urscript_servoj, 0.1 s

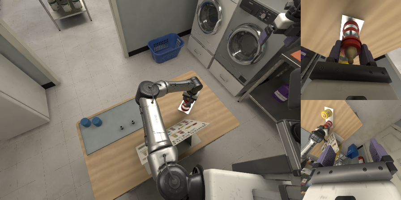R joints 129 16 -120 54 -50 98 -148, 622 -163 584, 0 0 -100, 0 -100 0, 94. L joints 86 26 -109 87 87 -69 -138, 557 114 144, 0 0 -100, 36 93 0, 50. Torso joints 553. Base. Camera 47 287 1002, 48 10 -87, 13 -99 -4
servoj([2.2461, 0.2725, -2.1030, 0.9481, -0.8728, 1.7181, -2.5915]) # right
rq_move(0) # right
servoj([1.4968, 0.4456, -1.9039, 1.5174, 1.5177, -1.1991, -2.4159]) # left
rq_move(119) # left
set_torso([0.553])
set_base([0.000, 0.000, 0.0000])

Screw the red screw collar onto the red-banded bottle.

servoj([2.2464, 0.2730, -2.1029, 0.9495, -0.8725, 1.7179, -2.5907]) # right
servoj([1.4932, 0.4445, -1.9008, 1.5161, 1.5125, -1.2040, -2.7705]) # left
rq_move(146) # left
set_base([0.000, 0.000, 0.0004])
